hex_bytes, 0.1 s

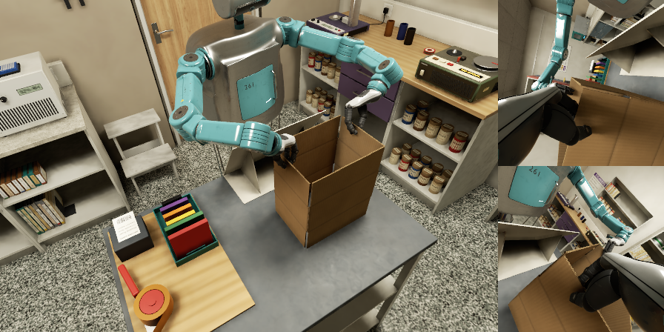R 68 659 698, 15 99 4, 66 -13 74, 1, tips 16 35 124, 22 53 126, 4 49 124. L 312 661 839, -7 83 -56, 95 23 21, 1, tips 15 -37 124, 21 -54 125, 5 -52 125. Base. Camera 972, -5 69 72, 100 7 0

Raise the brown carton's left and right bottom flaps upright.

800800800800800800F478037E580280080080080080E801800800800800800800F68802811801800800800800800800800800800
